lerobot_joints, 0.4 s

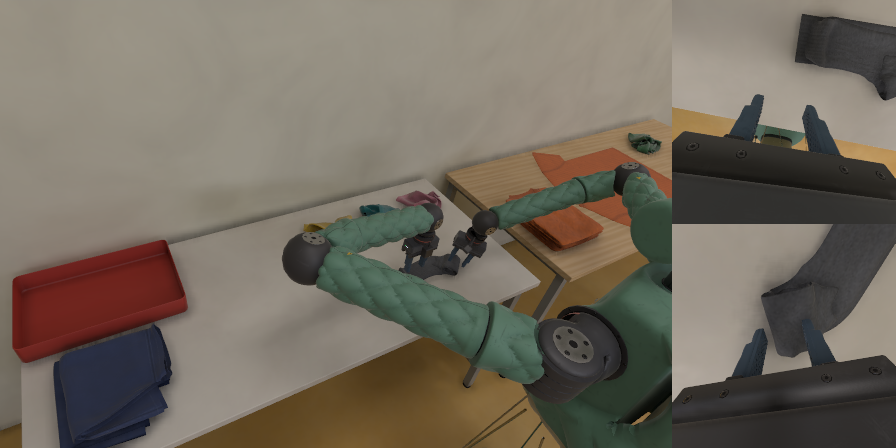R joints 87 46 -112 118 69 -60 -56, 671 -141 842, 15 14 -98, 71 67 20, 44. L joints 97 43 -108 122 86 -76 80, 629 121 962, 0 0 -100, 2 -100 0, 50. Torso joints 713. Base. Camera -117 912 1990, 65 -41 -65, -47 -88 9
{"right_j1.pos": 87.1, "right_j2.pos": 46.2, "right_j3.pos": -111.5, "right_j4.pos": 117.8, "right_j5.pos": 69.2, "right_j6.pos": -60.1, "right_j7.pos": -55.8, "right_grip.pos": 40, "left_j1.pos": 96.7, "left_j2.pos": 43.3, "left_j3.pos": -108.2, "left_j4.pos": 122.4, "left_j5.pos": 86.3, "left_j6.pos": -75.9, "left_j7.pos": 80.1, "left_grip.pos": 45, "t1.pos": 712.6, "forward.pos": 0.0, "left.pos": 0.0, "turn_left.pos": 0.0}

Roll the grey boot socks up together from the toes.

{"right_j1.pos": 85.8, "right_j2.pos": 45.0, "right_j3.pos": -112.1, "right_j4.pos": 115.9, "right_j5.pos": 69.2, "right_j6.pos": -60.5, "right_j7.pos": -56.2, "right_grip.pos": 38, "left_j1.pos": 96.7, "left_j2.pos": 43.3, "left_j3.pos": -108.2, "left_j4.pos": 122.4, "left_j5.pos": 86.3, "left_j6.pos": -75.9, "left_j7.pos": 80.1, "left_grip.pos": 45, "t1.pos": 712.7, "forward.pos": 0.0, "left.pos": 0.0, "turn_left.pos": 0.0}
